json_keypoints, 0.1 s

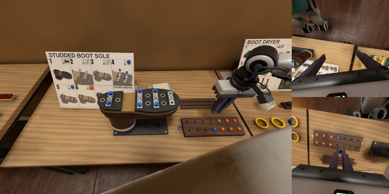R 315 -407 849, 1 0 -100, 29 96 0, 13. L 365 381 1088, 0 0 -100, 0 100 0, 128. Base. Head -18 52. Camera 141 -23 1305, 59 -19 -79, -31 -95 0
{"right": {"points": [314.3, -406.6, 968.9, 310.2, -422.5, 848.8, 319.8, -390.5, 848.9]}, "left": {"points": [365.3, 380.5, 1208.2, 365.2, 454.5, 1088.3, 365.4, 306.5, 1088.2]}, "base": [0.0, 0.0, 0.000], "head": [-0.315, 0.907]}

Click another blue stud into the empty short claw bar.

{"right": {"points": [323.7, -383.1, 1016.9, 320.9, -392.9, 896.9, 326.7, -373.3, 896.9]}, "left": {"points": [365.4, 380.5, 1208.2, 365.3, 454.6, 1088.3, 365.5, 306.6, 1088.2]}, "head": [-0.314, 0.907]}
